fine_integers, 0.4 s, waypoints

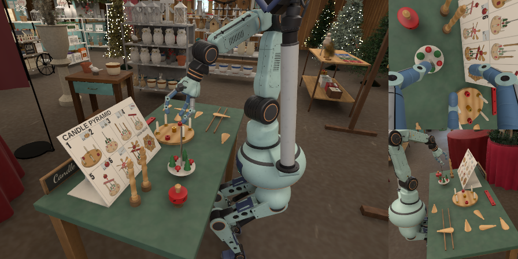R 332 160 276, 39 14 -91, 61 -78 14, 67, tips 0 -49 147, 33 19 147, -33 19 147. Base. Camera 240 936 624, 3 -88 -47, -100 -4 2
33216,16005,27634,-28871,-10421,-6665,6707,0,-4859,14678,3298,1889,14696,-3298,1889,14696,0,0,0

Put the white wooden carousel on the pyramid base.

31985,18343,26453,-28980,-12040,-2207,4074,0,-2928,14682,2262,1334,14698,-2260,1335,14699,-8,4,0
